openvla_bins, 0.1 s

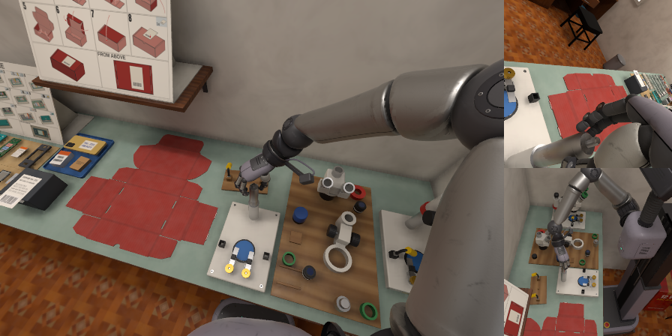R 4 55 558, 0 58 81, -98 17 -13, 29, tips 12 19 104, 20 60 106, 6 60 106, -8 34 55. Base. Camera 682, 0 -59 -81

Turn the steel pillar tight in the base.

128 128 128 129 103 94 64 128 129 128 128 126 128 128 126 128 128 128 128 128 128 128
